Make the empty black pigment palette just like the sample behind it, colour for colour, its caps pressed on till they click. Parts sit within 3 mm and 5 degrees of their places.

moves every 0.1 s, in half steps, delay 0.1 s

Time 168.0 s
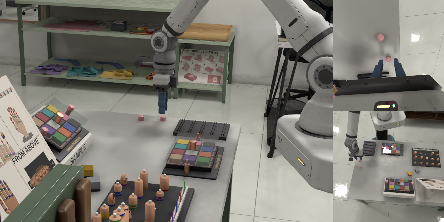C518 R496646680500600500519500598032e550518647

R502522500
R502528500
R500528500500500500492
R500520500
R500510500
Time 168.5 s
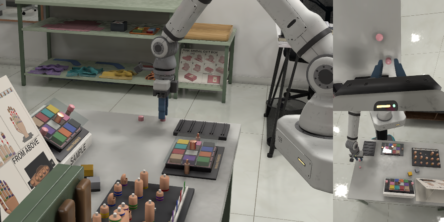C518 R496651680500600500519500598032e548521649

hold
hold
R500500500500500500476
hold
hold
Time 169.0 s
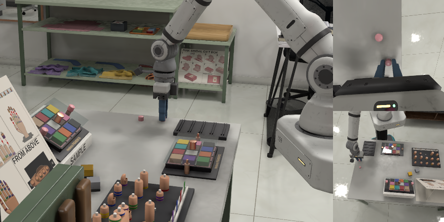C518 R496652680500600500519500598018e547521649

hold
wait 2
R500484500
R502466498
R505440489
R513430474
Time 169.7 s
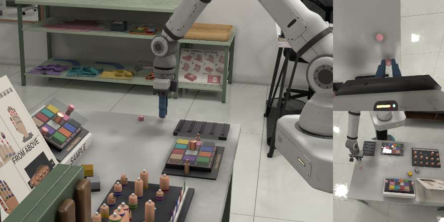C518 R496648679500600500519500598017e548520648

R522434451
R534450428
R544474408
R548490396
R551500389
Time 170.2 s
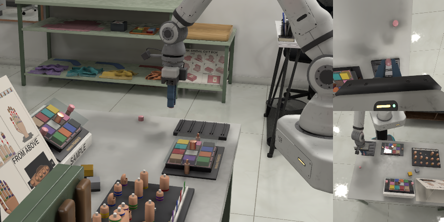C518 R504636663500600500519500598017e558508638

R551500387
R551504387500500500500
R552508391
R547514400
R540516413
